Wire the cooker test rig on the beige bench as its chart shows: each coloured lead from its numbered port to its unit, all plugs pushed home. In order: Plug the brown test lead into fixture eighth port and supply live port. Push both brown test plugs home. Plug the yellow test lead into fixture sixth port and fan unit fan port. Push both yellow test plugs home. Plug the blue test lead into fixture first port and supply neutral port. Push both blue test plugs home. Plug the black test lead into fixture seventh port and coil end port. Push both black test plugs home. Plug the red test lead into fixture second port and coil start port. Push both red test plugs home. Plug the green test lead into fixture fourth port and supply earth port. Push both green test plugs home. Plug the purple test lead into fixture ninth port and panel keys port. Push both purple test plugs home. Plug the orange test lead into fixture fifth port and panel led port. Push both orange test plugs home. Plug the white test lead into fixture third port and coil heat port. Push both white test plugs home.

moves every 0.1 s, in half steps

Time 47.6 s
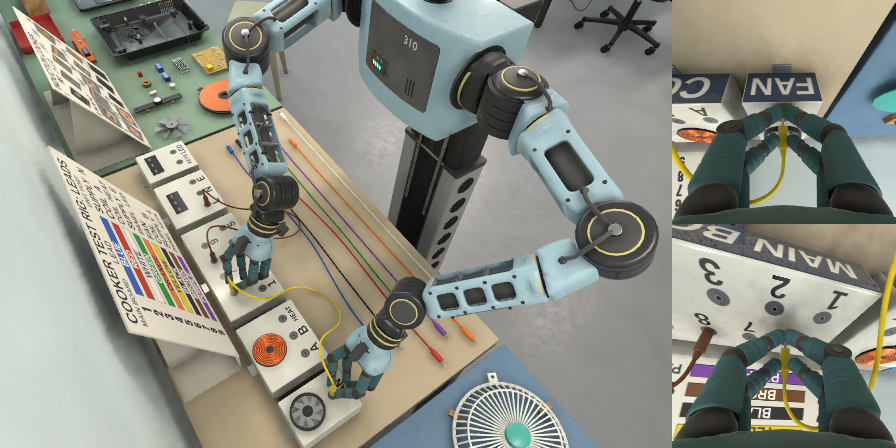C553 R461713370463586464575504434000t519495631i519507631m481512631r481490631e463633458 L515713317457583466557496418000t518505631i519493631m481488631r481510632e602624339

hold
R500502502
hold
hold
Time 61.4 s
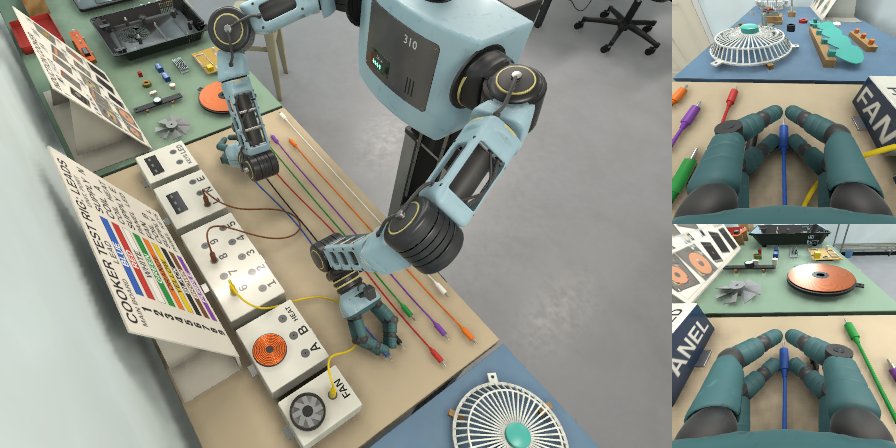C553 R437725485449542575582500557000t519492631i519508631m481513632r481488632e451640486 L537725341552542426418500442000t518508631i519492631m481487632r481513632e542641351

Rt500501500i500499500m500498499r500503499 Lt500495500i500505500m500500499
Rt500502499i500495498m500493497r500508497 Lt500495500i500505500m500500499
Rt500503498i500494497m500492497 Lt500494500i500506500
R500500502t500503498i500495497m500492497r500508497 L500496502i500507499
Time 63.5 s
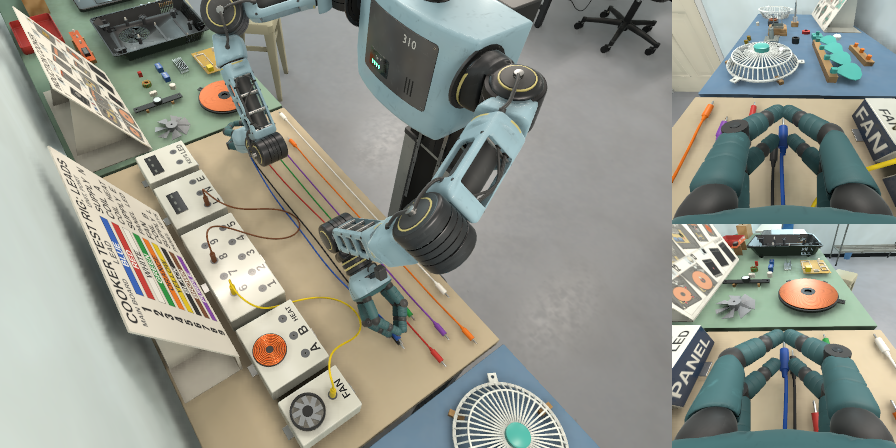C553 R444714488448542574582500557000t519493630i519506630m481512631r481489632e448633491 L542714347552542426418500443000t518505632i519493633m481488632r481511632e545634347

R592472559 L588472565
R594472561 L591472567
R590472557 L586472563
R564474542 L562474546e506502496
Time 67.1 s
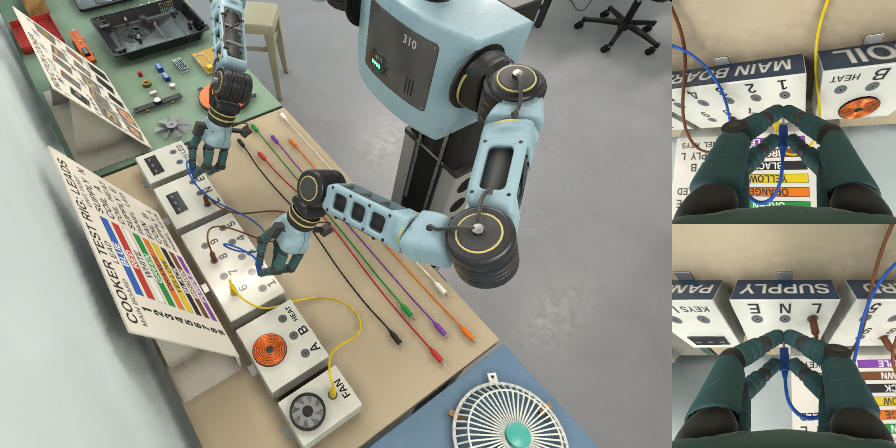C553 R431702439459586470558499419000t519493630i519506630m481512631r481489631e450623526 L477702372454586477544500410000t518505632i519493633m481488631r481510632e560632339

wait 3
L504500500
hold
hold
L502500500
hold
hold
R502512500498500502500 L502512500500500502500
R504524500 L502522500e504522504
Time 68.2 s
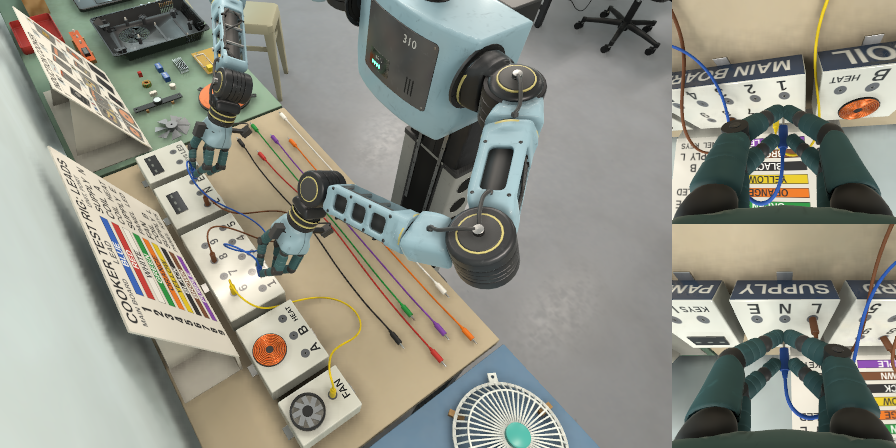C553 R431702439459586469558499419000t519493630i519506630m481512631r481489631e450623525 L477702372454586477544500410000t518505632i519493633m481488631r481510632e561632339

R504532500496500502500 L504532500500500504500e508534506
R504536500496500504500 L502536500e510532504
R502536500496500504500 L502538500502500504500e510534506
R504534500496500504500 L502536500502500504500e508532508
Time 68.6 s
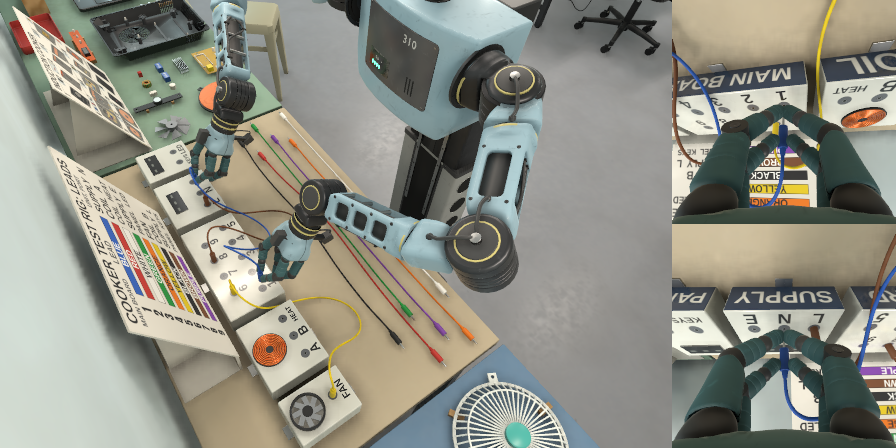C553 R431708439458585468558498419000t519493630i519506630m481512631r481489631e450626524 L477708372452585477544501410000t518505632i519493633m481488631r481510632e562637340

R504524500496500502500 L504526500
L504514500500500502500
hold
R502500500
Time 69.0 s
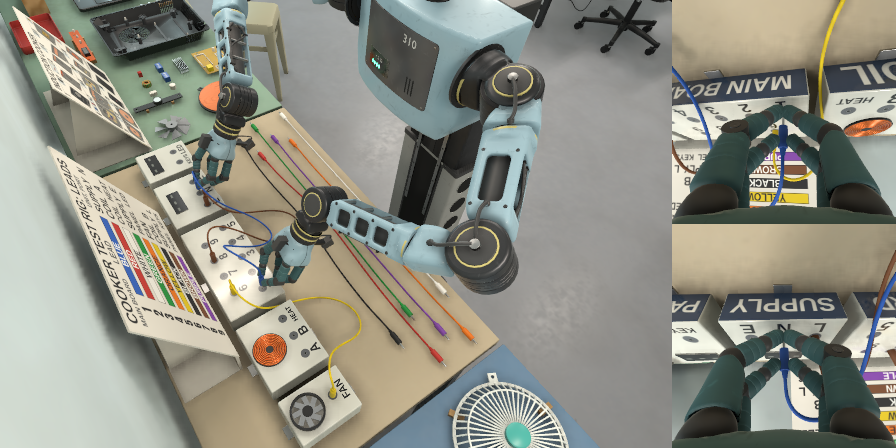C553 R431711439457584467558497419000t519493630i519506630m481512631r481489631e450628524 L478711372451585478544502410000t518505632i519493633m481488631r481510632e563640341

hold
hold
hold
R502500500 L500500500498500500500
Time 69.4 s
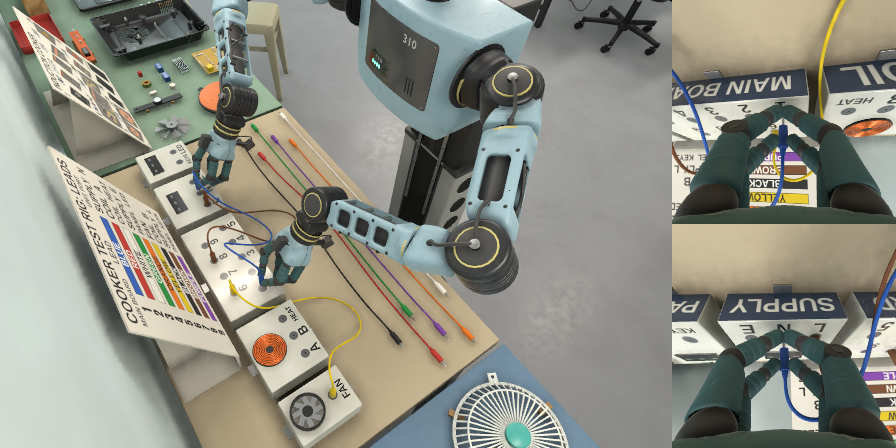C553 R431711438457584466558497419000t519493630i519506630m481512631r481489631e450628524 L478711372451584478544502410000t518505632i519493633m481488631r481510632e563640341

R500502500500500498500 L500502500496500502500e500514504
R500506500 L500506500e504520506
R500508500 L502508500e506522506
R502508500 L502510500e504516506
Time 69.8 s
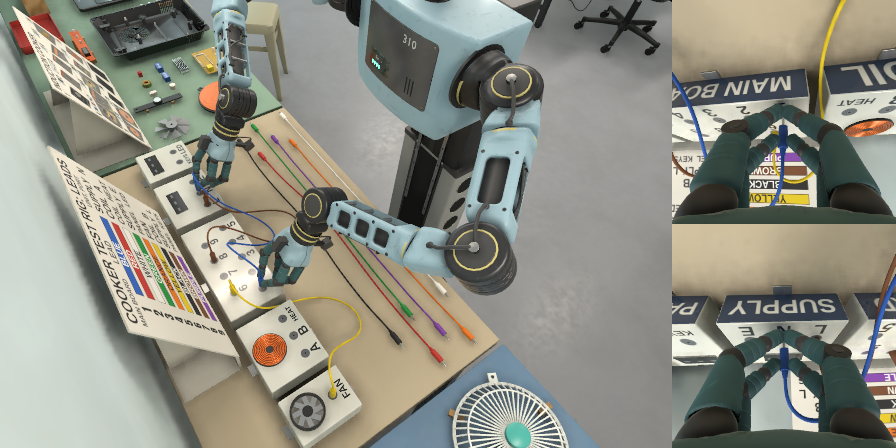C553 R431712438458584466558497419000t519493630i519506630m481512631r481489631e450628523 L477712371451584476544500410000t518505632i519493633m481488631r481510632e563642341

R502508500 L504510500
R502506502
R502504502
hold
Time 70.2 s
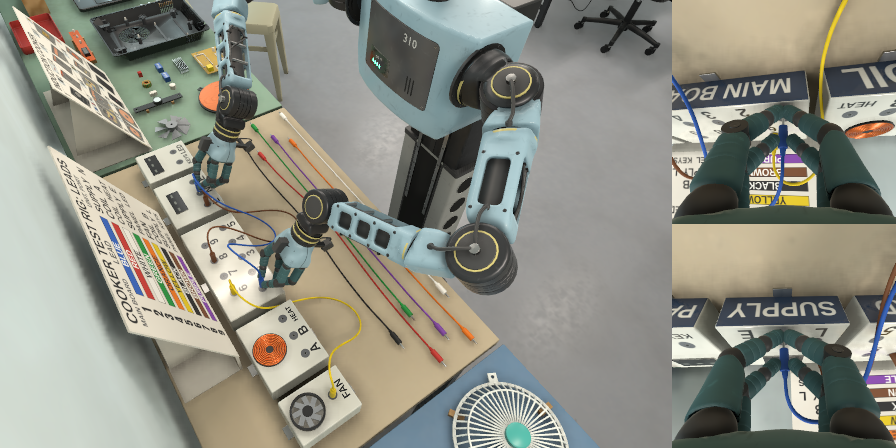C553 R431713438458584466558497419000t519493630i519506630m481512631r481489631e450629523 L477713371450584476544500410000t518505632i519494633m481488631r481510632e564643342

hold
hold
R500502500504500496500t500503498i500494497m500491496r500509496 L502504500502498492500t500491496i500513494m500510496r500490496
R500502500508500492500t500504498m500490496 L502506500506498486500
R500504498510500488500 L502506500508500482500
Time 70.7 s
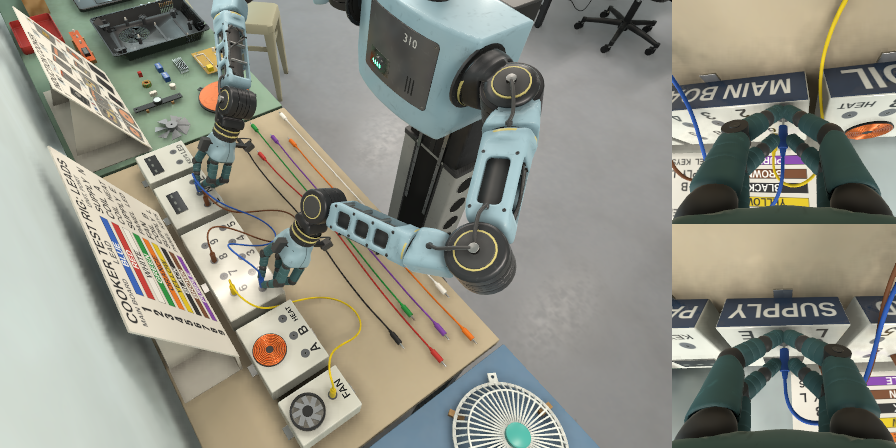C553 R431713439459585468558497419000t519494630i519506630m481512631r481490631e450628522 L477713371453585477544500410000t518505632i519494633m481488631r481510632e563643342

R502504498510500486500r500509496 L502506500510500482500m500510496
R500504498510500486500 L502508500510500482500r500490496
R500502498510500486500 L502508500508500482500
R502502500
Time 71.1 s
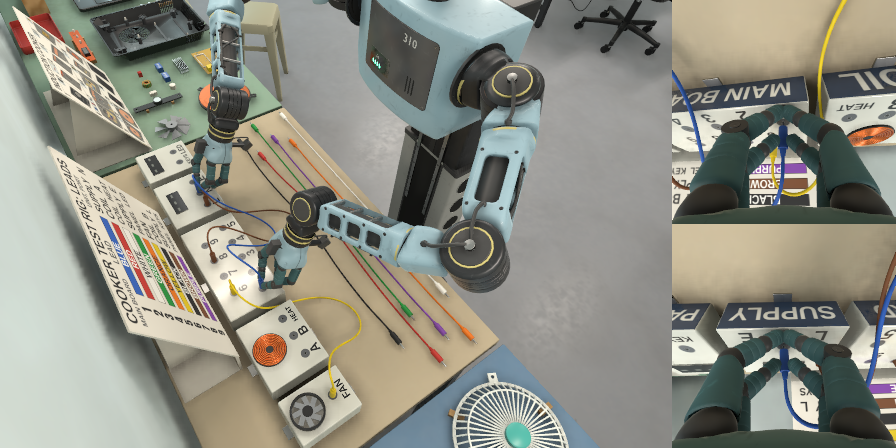C553 R431714438466590472558497419000t519494630i519506630m481512631r481490631e449627520 L477714371461590481544500410000t518505632i519494632m481488631r481510631e561642342

hold
L502506500502500496500
hold
hold
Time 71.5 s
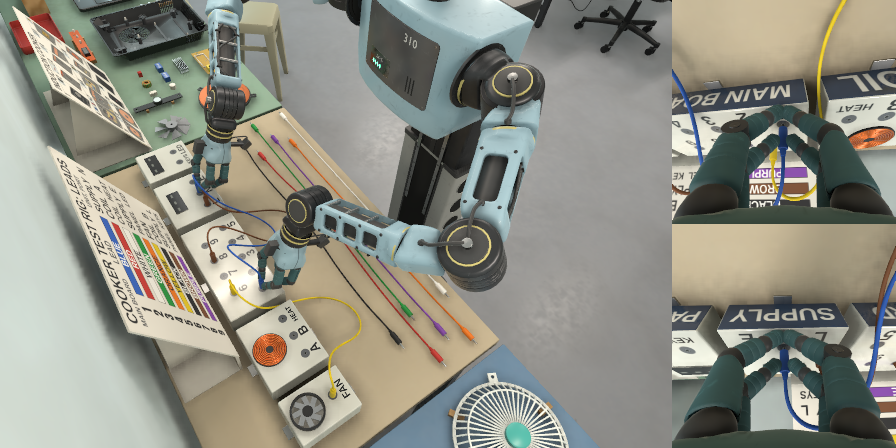C553 R431714438468591474558497419000t519494630i519506630m481512631r481490631e448627520 L477714371464592482544500410000t518505632i519494633m481488631r481510631e560642342

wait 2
Rt500500499i500498499m500494498r500505498 Lt501496497i500507496m500506497r500494497
Rt500494500i500505500m500500499r500499499 Lt501505499i500497498m500500499r500501499
Rt500490501i500510501m500505500r500494500 Lt500511499i500491499m500496500r500506500
Ri500510501m500505500r500494500 Lt500511500i500490499m500495500r500507500
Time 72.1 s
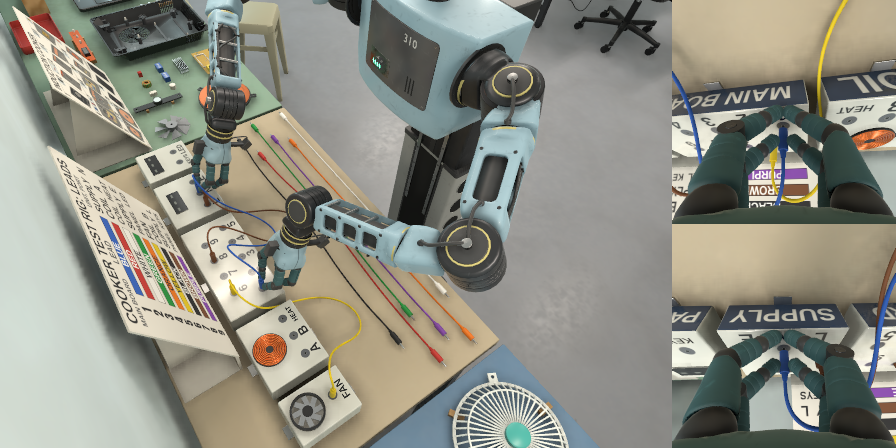C553 R431714438468591474558497419005t519488630i519510630m481513631r481488630e448627520 L478714372464592483544500410000t519508630i519491631m481487631r481512631e560642343

Ri500507501m500505500r500494500 Lt500511501r500506500
Rt500496501m500502500r500497500 Lt500510501r500503500
Rr500499500 Lt500509501
R500498500 L502500498
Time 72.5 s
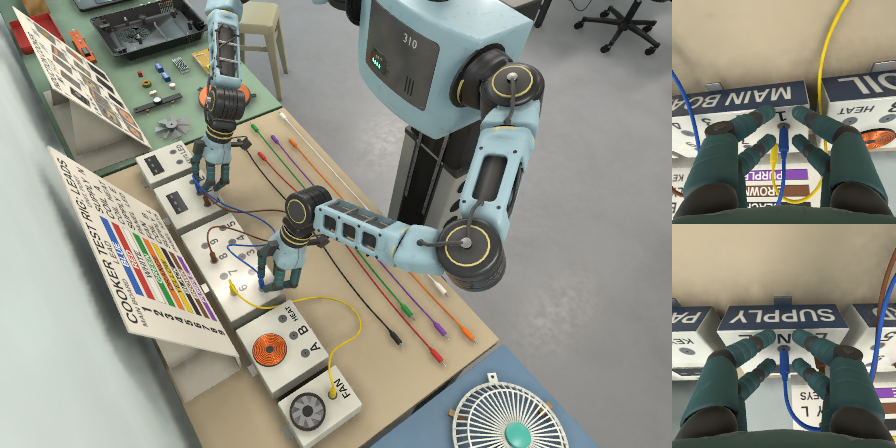C553 R431714439468591474558497419016t519484631i519516631m481517631r481483631e448627519 L478714372465592483544500410017t519517630i519483631m481483631r481517631e560642343

R498492498506500496500t500498501 L500492496502500496500t500505502
R496484498510500492500t500498501 L498482496504500492500
R496476496514498490500 L496474496506500488500t500501501
R496474496514498488500t500501500 L496472500506500486500t500497500
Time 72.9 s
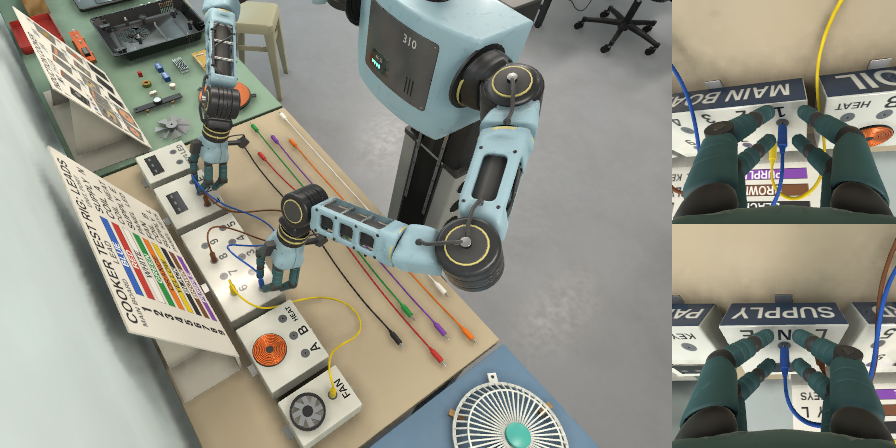C553 R430713438471593478558499419018t519482632i519516631m481517631r481483631e448625518 L477713371468593484544500410022t519521632i519483631m481483631r481517631e559641342

R500478498 L498478502t500496499
L498486502t500496499
R502494500
Lt500499500
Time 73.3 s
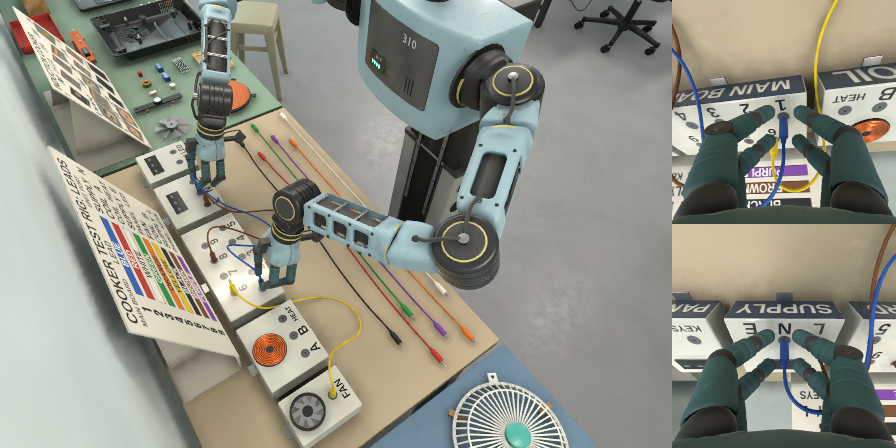C553 R430710438475595482559500419017t519483631i519516631m481517631r481483631e447624517 L477710371472595486544500410018t519517631i519483631m481483631r481517631e557639343

hold
hold
Rt500506499i500496500m500496500r500504500 Lt500495500i500505500m500504500r500495500
hold
Rt500505500i500496500m500496500 Lt500495500i500505500m500504500r500495500
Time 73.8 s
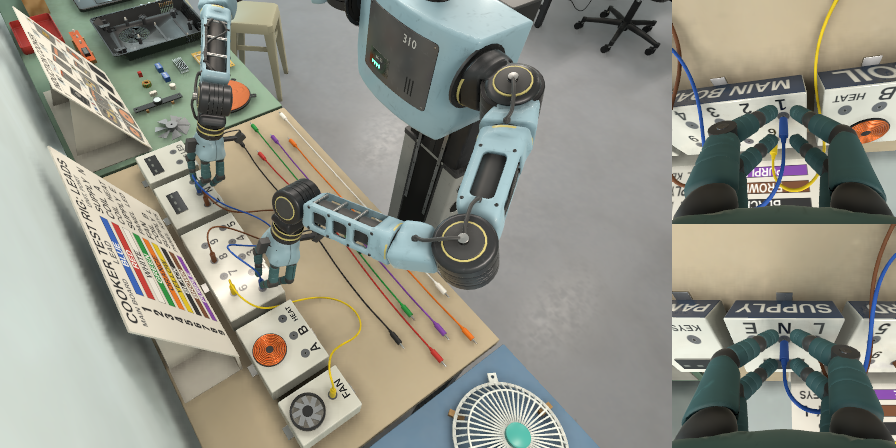C553 R430710438475595482559500419009t519488631i519513631m481514631r481486631e447624517 L477710371472595486544500410010t519513631i519487631m481486631r481513631e557639343

Rt500504500i500496500m500496500r500504500 Lt500495500i500505500m500504500r500495500
Rt500504500i500496500m500496500r500504500 Lt500495500i500505500m500504500r500495500
Rt500505500i500496500m500496500 Lt500495500i500505500m500504500r500495500
Rt500504500i500496500m500496500r500504500 Lt500495500i500505500m500504500r500495500
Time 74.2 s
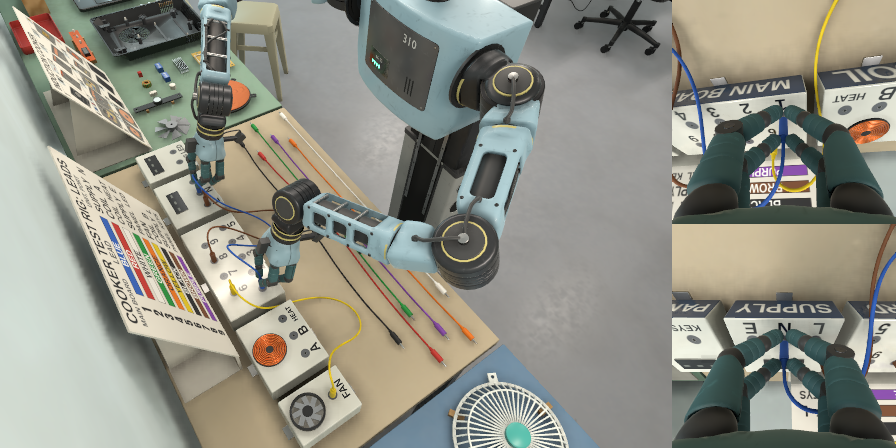C553 R430710438475595482559500419000t519493631i519509631m481510631r481489631e447624517 L477710371472595486544500410000t519507631i519492631m481489631r481509632e557639343

Rt500504500i500496500m500495500r500504500 Lt500499500i500501500m500501500r500498500
Ri500496500m500501500r500499500 Lt500494497i500509496m500510496r500489495
R502500500t500503499i500495498m500494498r500505498 Lt500487493i500520489m500521489r500478488
R502502500t500510495i500485492m500484492r500516493 L500502500t500480488i500530481m500531481r500469480
R502504500t500517490i500475485m500473485r500526486 L502504500t500480488i500530480m500532480r500468479
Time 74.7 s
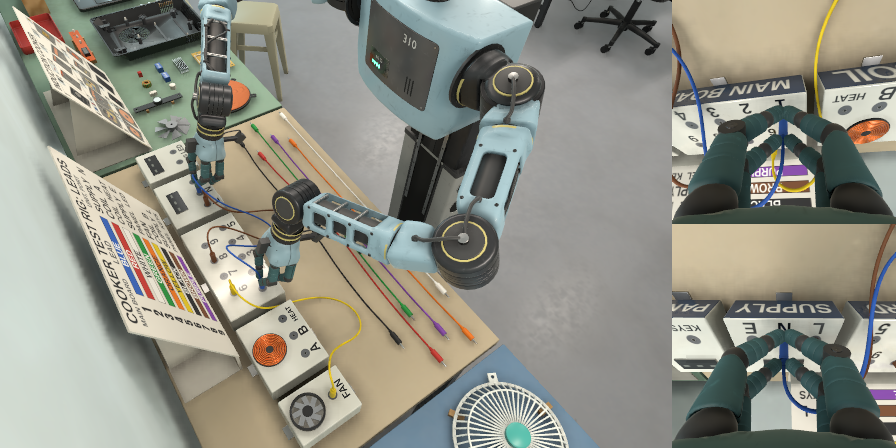C553 R430710438475595482559500419000t519495631i519506631m481508631r481491631e447624517 L477710371472595486544500410000t519504630i519494630m481491631r481507631e557640343

R502506500t500521488i500470480m500469480r500531481 L502508500
R502510500t500520488r500530481 L502512500
R502514500m500469480 L502516500t500481489
R502518500 L500518500
